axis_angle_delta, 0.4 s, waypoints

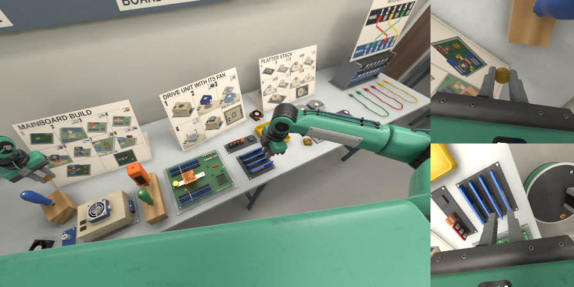R 467 -268 1001, 1 0 -100, -100 -5 -1, 18. L 492 626 959, -1 1 -100, -63 77 1, 23. Base. Camera 127 -8 1582, 58 -8 -81, -13 -99 0

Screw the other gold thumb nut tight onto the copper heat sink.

right position: 0.0 0.0 0.0
left position: 4.4 -13.9 2.4; rotation: -0.04 0.00 1.00 6.3; gripper: 0.0
base: 0.0 0.0 0.0
